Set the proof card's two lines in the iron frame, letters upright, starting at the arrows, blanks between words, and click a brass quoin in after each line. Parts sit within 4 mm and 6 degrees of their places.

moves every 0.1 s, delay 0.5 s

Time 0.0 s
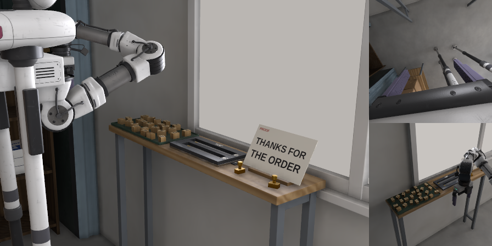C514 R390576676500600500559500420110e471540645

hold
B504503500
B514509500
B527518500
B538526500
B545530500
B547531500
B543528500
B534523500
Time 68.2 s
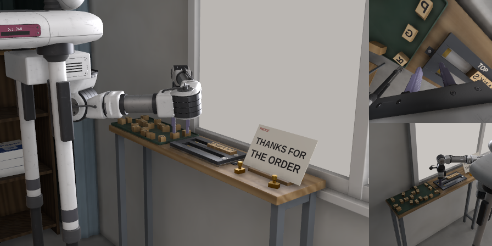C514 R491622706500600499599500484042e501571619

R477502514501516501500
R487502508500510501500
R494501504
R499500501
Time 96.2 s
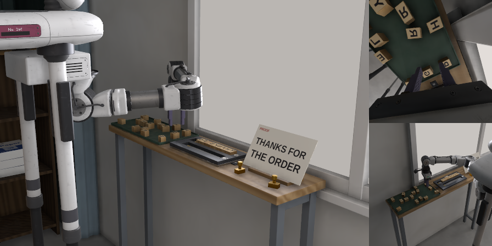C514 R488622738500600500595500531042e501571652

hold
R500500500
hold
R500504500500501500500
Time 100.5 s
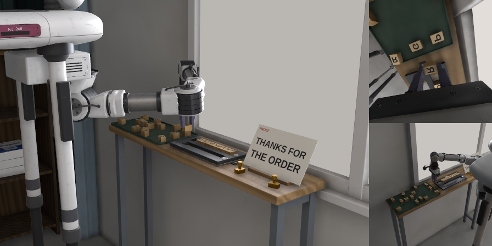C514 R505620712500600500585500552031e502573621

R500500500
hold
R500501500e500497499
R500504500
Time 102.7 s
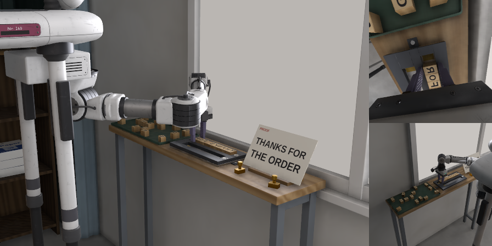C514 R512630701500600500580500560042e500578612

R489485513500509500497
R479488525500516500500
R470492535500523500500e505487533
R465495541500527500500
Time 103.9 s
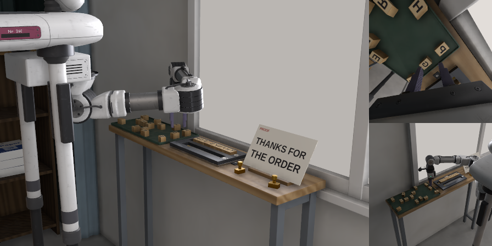C514 R487622732500600499600500495039e502572641

R463500542501528500500e481498547
R465501541501527500500e479498544
R468501539500526500500
R473501533500522500500
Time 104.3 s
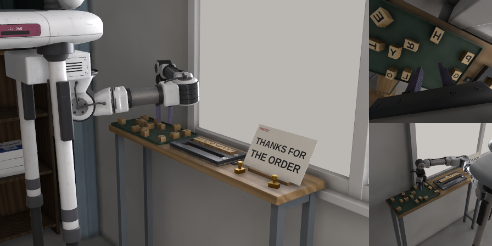C514 R474622748500600499591500459039e498570662

R480501523501515500500
R489501513501509500500
hold
hold
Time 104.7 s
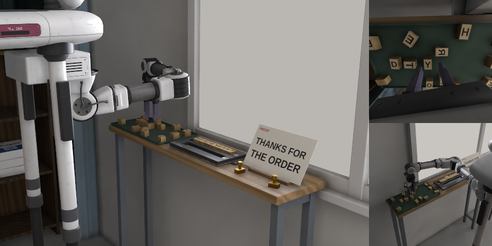C514 R460623765500600499568499427039e489569681

R500500500
hold
R500504500
R500510501
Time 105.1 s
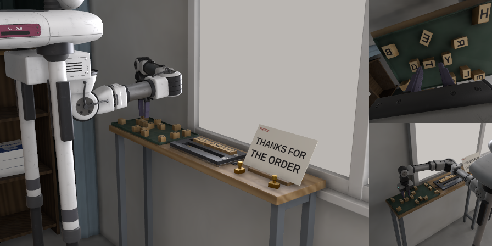C514 R454623772500600500556500417039e485569688

R500514501
R500514501e500503500
R500511500
R500507500
R500504500
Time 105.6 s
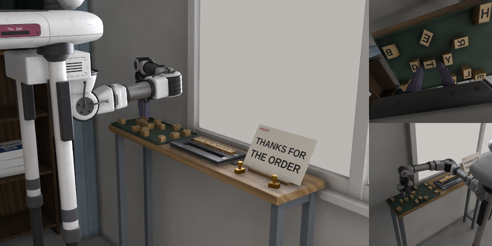C514 R454625772500600500556500417039e485571688

hold
R500500500
R500500500500500500461
hold
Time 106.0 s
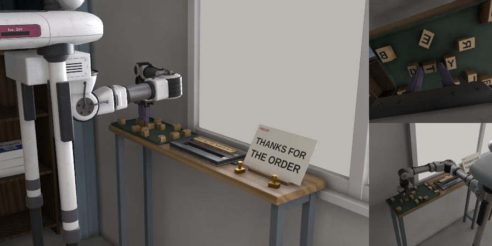C514 R454629772500600500556500417039e485572688

hold
hold
hold
hold
R500497500
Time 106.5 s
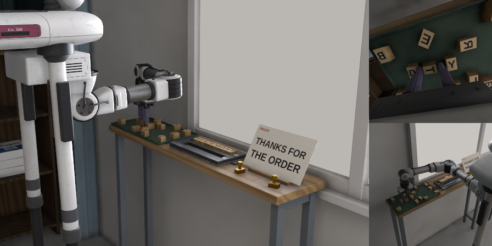C514 R454630773500600500556500417037e485572688

R500492500
R500485500
R500480499
R499482499
R500490500
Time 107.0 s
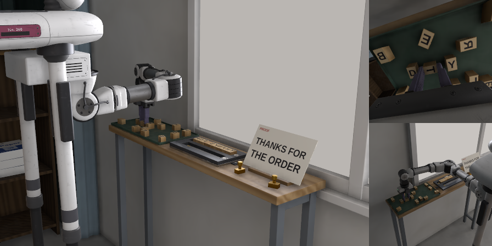C514 R454630773500600500556500417031e485572688

hold
hold
hold
R506497490500496500500
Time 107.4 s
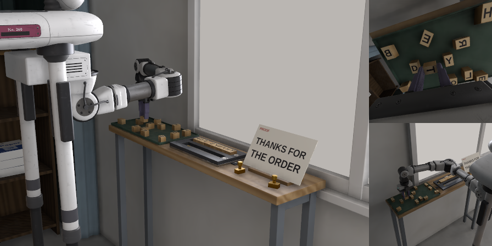C514 R454622772500600500556500417031e485569688

R514495479500492500500e514496480
R523494466500487500500e522495465
R528495458500483500500e525498456
R531498453500482500500e524503453
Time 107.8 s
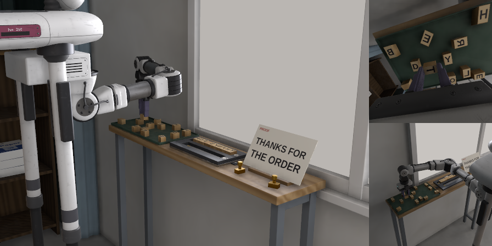C514 R454622772500600500557500418031e484569688

R532500453499482500500e521504451
R532500453499481500500e518504449
R531499453499481500500e514502450
R531500452499482500500e511502448
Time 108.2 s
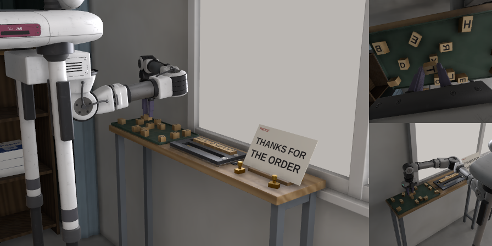C514 R462620759500600501570500429031e493568675

R531501452499482500500e508505447
R531500453499481500500e505506447
R531500454500481500500e501504449
R531500454500482500500e498504449
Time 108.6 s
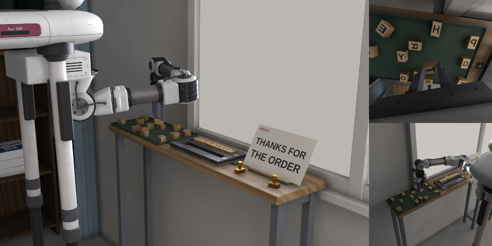C514 R476619739500600500587500451031e500569653

R531500453499482500500e495504451
R531500453499481500500e492503451
R531500453499481500500
R532499453500481500500
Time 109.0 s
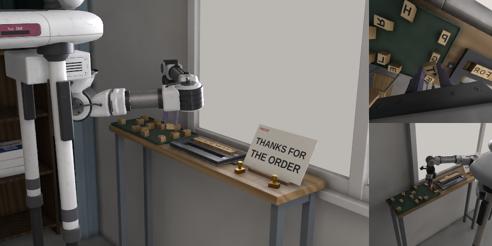C514 R490620716500600501598500479031e502571631

R532500453500481499500e486506459
R531501453499482499500e485503462
R530500453499482500500e484503464
R531501453500481500500e484505466
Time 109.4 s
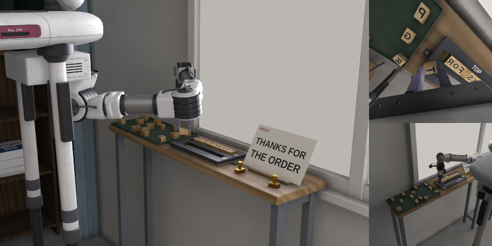C514 R501619699500600500600500503031e499573610

R531502454500481500500
R529503456499482499500e482486472
R526504460499484499500e484483477
R520505469500488500500e489494485
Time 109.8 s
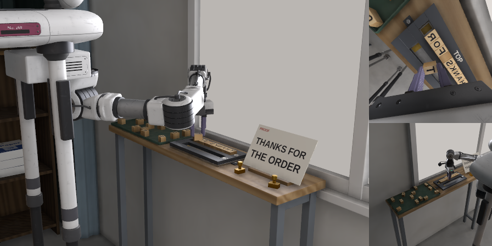C514 R514619679500600500595500530031e493576593

R514507481500492500500e494504492
R507505491500496500500e497502496
R502501497
hold
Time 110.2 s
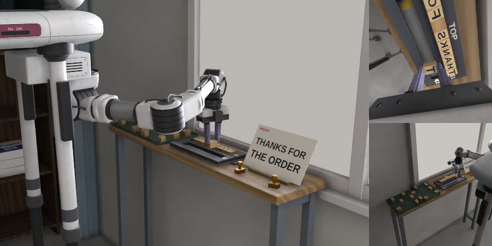C514 R527621660500600499585500553031e485573581

hold
R500505500
R499509499
R500510499
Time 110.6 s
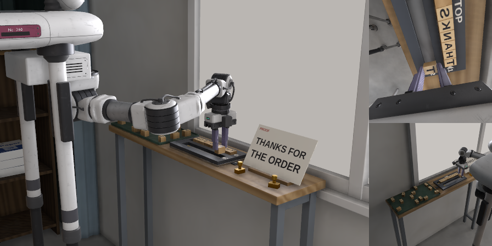C514 R530622654500600500580500560031e483574579

R500510499
R501510499
R502509498
R502507498
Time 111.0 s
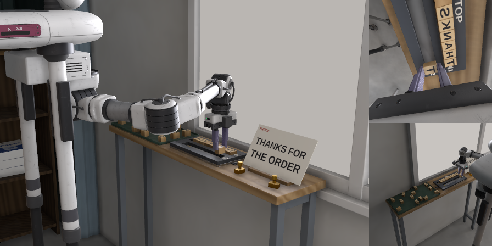C514 R530624654500600500580500560031e483575578

R501505499
R500503500
hold
hold
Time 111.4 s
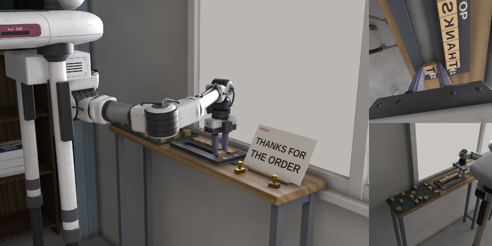C514 R531629653499600500580500560031e483577578

R500502500500500499511
hold
R500503500500500500500
hold
R500500500
hold
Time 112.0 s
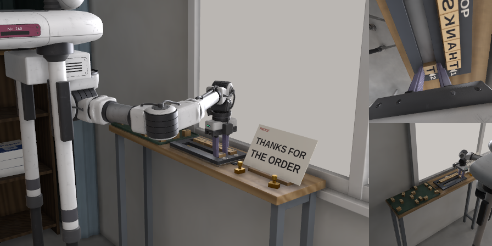C514 R531629653500600500580500560031e483578578

R500496500
R500490500
R497486505
R493485515499500499500e506487508
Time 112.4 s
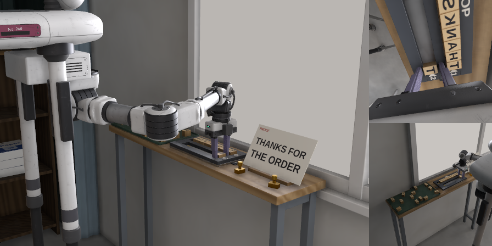C514 R531630653500600500580500560042e483578578

R488488528498500499500
R483491540497501499500
R480495547497502498500
R478498549497501498500e521490538
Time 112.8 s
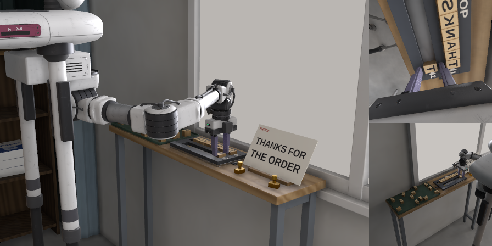C514 R530626654500600500580500560042e483577578

R478500549497501498500
R479500549497501498500
R479500549498501498500
R479500548498501498500e514494548
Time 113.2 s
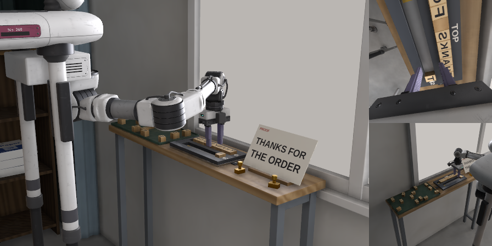C514 R524622669502600496581501558042e490572588

R478500548497501498500e511491549
R478500549497501498500e509494553
R479500549497501498500e506497554
R479500549498501498500e502496554
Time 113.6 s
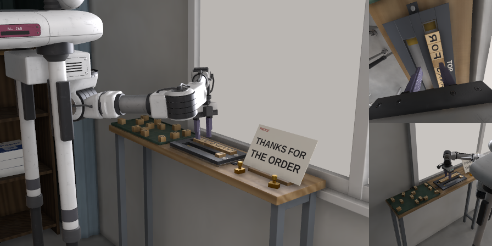C514 R515622690505600492582501557042e498570607

R478500548498501498500e498496554
R478499548497501498500e494494555
R479499548497501498500e489484556
R479500549498501498500e485484556
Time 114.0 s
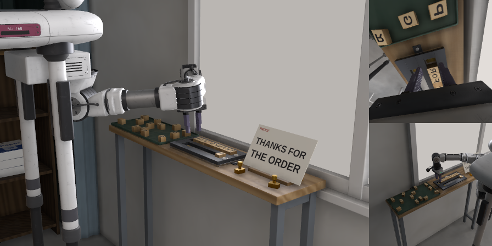C514 R506622711508599487583501556042e502567629

R480500548498501498500e483493553
R482501546498501498500e481501551
R489501540498501498500
R496501532
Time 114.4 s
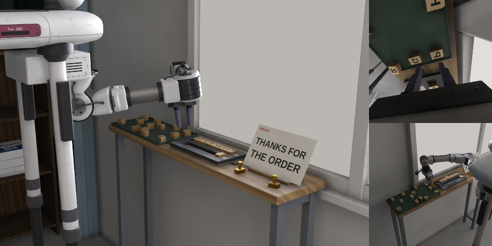C514 R497622732510598482584501555042e500563653

R501501520500500499500
R502501509
R501500502
hold
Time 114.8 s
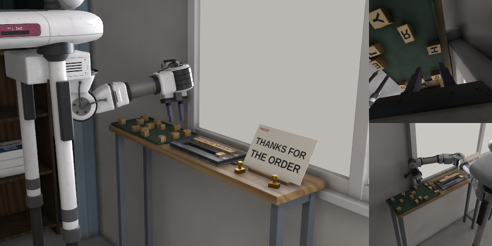C514 R490622753513597478585501553042e492562675

hold
hold
R500507499
R500513499
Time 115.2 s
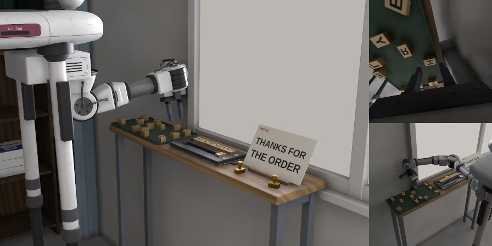C514 R491623757514597478585500553042e489563680

R500515500
R501512500
R500509500
R500506500
hold
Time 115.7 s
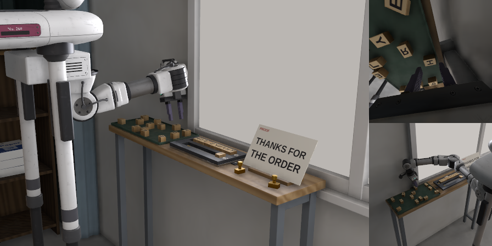C514 R491624756514597478585500553042e490565680

hold
R500500500500500500460
R500500500500500500460
R500500500500500500460
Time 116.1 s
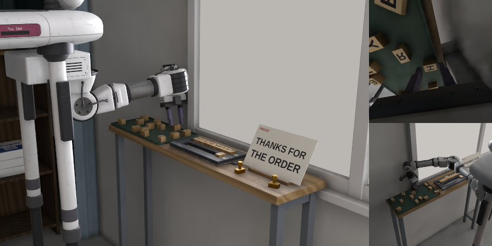C514 R491629756514597478585500553042e490567680

hold
R500500500500500500461
hold
R500499500
R500494500e499493500
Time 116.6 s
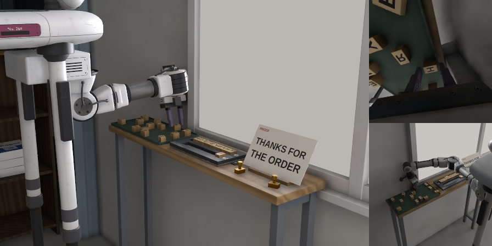C514 R491629756514597478585500553039e490567680

R500489500
R500482500
R500479499
R500486499
R500495500
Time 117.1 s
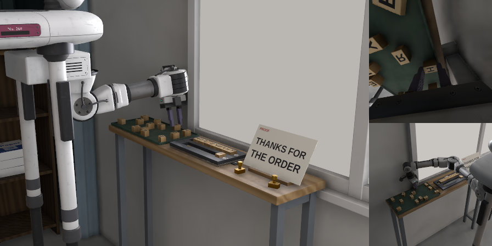C514 R491629756514597478585500553031e490566680

hold
hold
R499497485
R499494469
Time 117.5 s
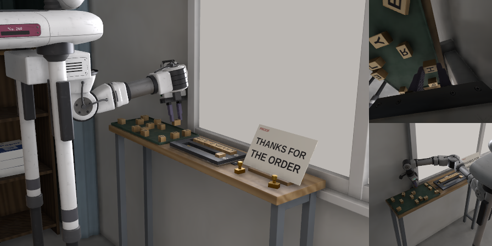C514 R491622756514597478585500553031e489563680

R508494456500499500500e518490459
R517495451e518491452
R521498449499499501500e516494449
R522499449e513496448
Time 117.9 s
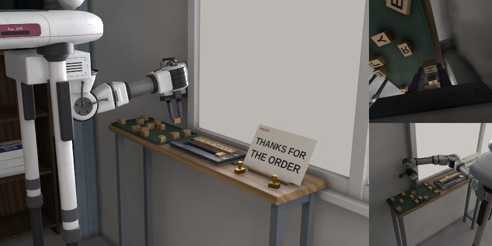C514 R490621754514597478585500553031e490562678

R522500448500499500500e510497447
R522500448500498500500e507498446
R522500448e503497448
R522500449499499500500e499496449
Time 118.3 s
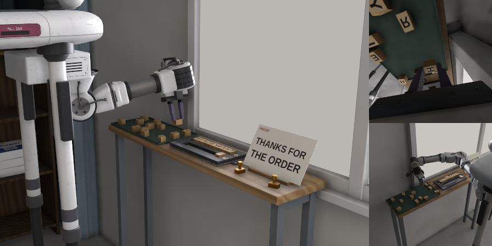C514 R496619734514597478584500554031e498559658

R522500449e496497449
R522500449499499500500e494499450
R522500449500499500500e491500450
R522500449500499500500e488500451
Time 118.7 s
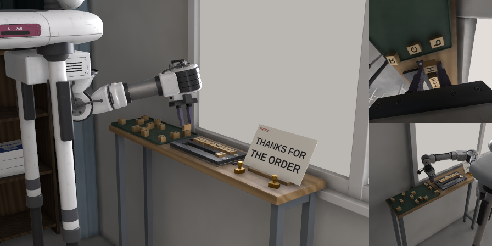C514 R505619712514597479583500556031e501558635

R522500449499499500500e485499453
R521501449499499500500e483500455
R520504452500499500500e483504460
R518506457500499500500e483504464
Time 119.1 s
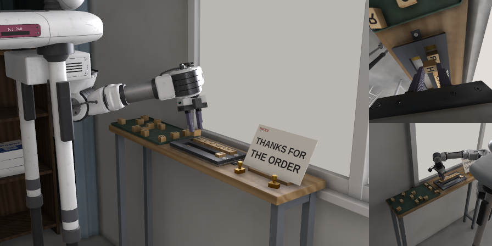C514 R514619690515597479582500557031e498557613

R514507467
R510506478
R505504489
hold
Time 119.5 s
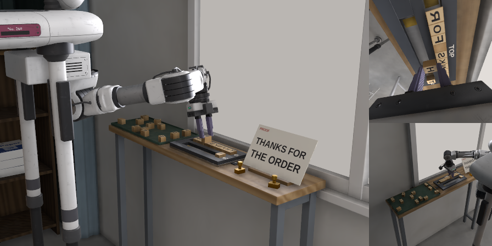C514 R523620669515597479581500559031e491558594

hold
R500500501500499500500
hold
R500500500
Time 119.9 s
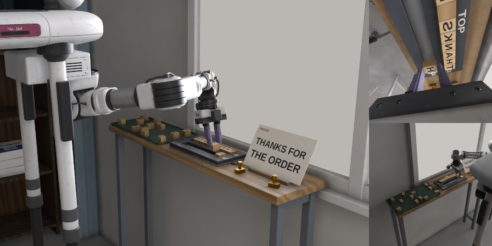C514 R527622659515597479581500559031e487559587

hold
R500503499
R501507499
R501510499
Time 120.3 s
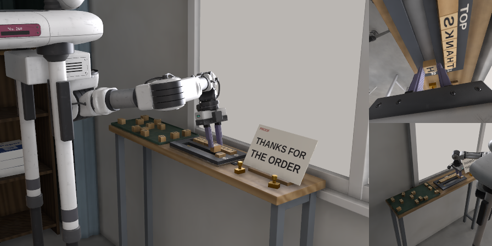C514 R527622658515597479580500560031e487559586

R501510499
R501509499
R501508498
R501507499
R501506499
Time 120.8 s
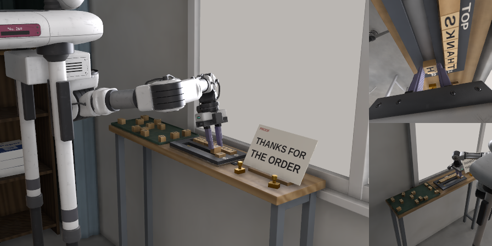C514 R527625658515597479580500560031e487561586

hold
hold
R500502500500500500511
hold
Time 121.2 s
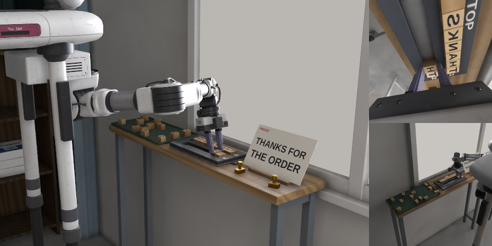C514 R527628657515597479580500560031e487563586

hold
hold
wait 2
R500496500
R500490500
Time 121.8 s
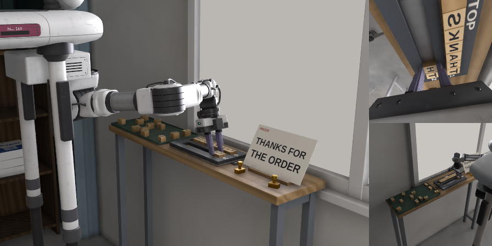C514 R527629657515597479580500560034e487563586

R496486504500503499500e500490503
R488487512502507499500e502491506
R478489523504513499500e506495512
R469492532505519499500e510498518
R463495538506522498500e512499522
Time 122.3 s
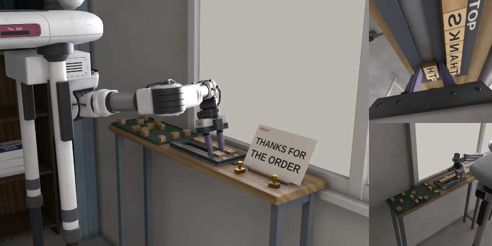C514 R528627657515597479580500560042e487563586

R461498541506523498500e513499524
R461500540506523499500e513500527
R461501540506523500500e513501529
R461501540506524500500e513503533
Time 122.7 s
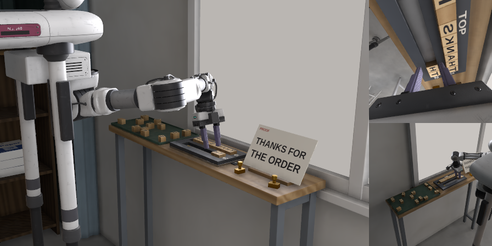C514 R521623664514597481588497548042e489560590

R462500541506524500500e512501535
R462500540506524500500e510500537
R462500540505523500500e509500539
R461501540505523501500e507499541
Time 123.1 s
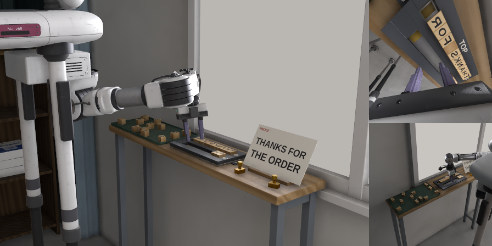C514 R505622681511598485598491516042e495560602

R461501540505524501500e505498541
R461500540505524501500e503499542
R461500540505524502500e500499544
R463501539504523502500e498499543
